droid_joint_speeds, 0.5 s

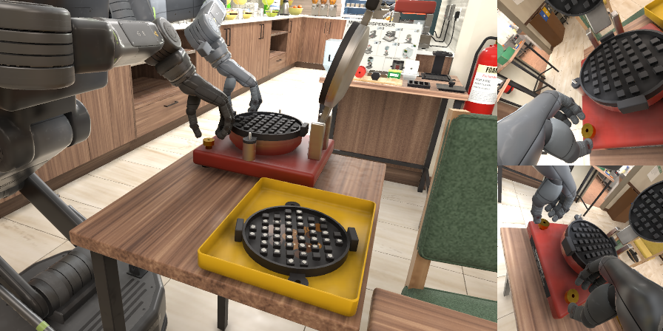R joints 99 16 -95 116 54 -69 68, 413 84 836, -1 0 -100, 77 64 0, 31, tips 15 24 124, 21 71 125, 4 71 125, -12 72 121, -28 73 109. L joints 123 67 -123 140 50 -80 99, 412 271 835, 0 0 -100, -94 -34 0, 34, tips 15 -22 124, 21 -71 125, 4 -71 126, -13 -71 122, -28 -74 109. Torso joints 185. Base. Camera 784 -612 1116, -33 85 -42, 92 38 5

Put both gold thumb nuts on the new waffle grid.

[-0.06, 0.00, -0.04, -0.01, -0.08, 0.02, 0.01, 0.73, -0.002, -0.001, 0.002, 0.000, -0.001, 0.000, 0.000, -0.002, 0.000, 0.000, -0.006, 0.000, 0.000, -0.007, -0.001, -0.08, -0.02, -0.04, -0.02, -0.11, 0.03, 0.06, 0.70, 0.000, -0.007, 0.000, 0.000, 0.002, 0.000, 0.000, 0.004, 0.000, 0.000, 0.006, 0.000, 0.000, 0.007, 0.000, 0.000, 0.000, 0.000, 0.000]
